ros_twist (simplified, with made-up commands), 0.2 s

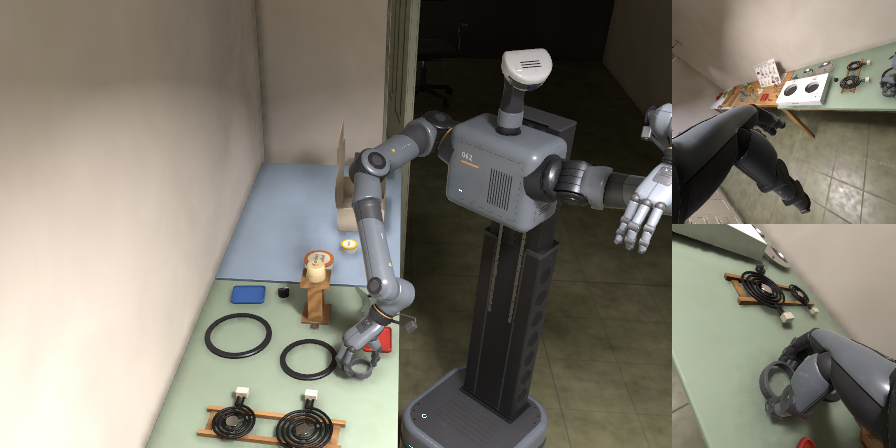R 618 15 29, 0 0 -100, 94 -35 0, 53, tips 17 10 124, 27 80 124, 6 79 124, -13 41 63. L 340 503 547, 0 0 -100, -100 0 0, 96, tips 17 13 122, 29 -106 123, 6 -107 125, -18 -107 121. Camera 1549 922 1250, -58 -62 -52, -73 68 0

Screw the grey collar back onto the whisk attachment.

right_twist: {linear: {x: -0.019, y: -0.073, z: 0.115}, angular: {x: 0.00, y: 0.00, z: 0.00}}
right_gripper: {position: 0.038}
right_thumb: {thumb_x: 0.000, thumb_y: 0.000, thumb_z: 0.000}
right_index: {index_x: 0.000, index_y: 0.000, index_z: 0.000}
right_middle: {middle_x: 0.000, middle_y: 0.000, middle_z: 0.000}
right_ring: {ring_x: 0.000, ring_y: 0.000, ring_z: -0.005}
left_twist: {linear: {x: 0.000, y: 0.000, z: 0.000}, angular: {x: 0.00, y: 0.00, z: 0.00}}
left_gripper: {position: 0.096}
left_thumb: {thumb_x: 0.000, thumb_y: 0.000, thumb_z: 0.000}
left_index: {index_x: 0.000, index_y: 0.000, index_z: 0.000}
left_middle: {middle_x: 0.000, middle_y: 0.000, middle_z: 0.000}
left_ring: {ring_x: 0.000, ring_y: 0.000, ring_z: 0.000}
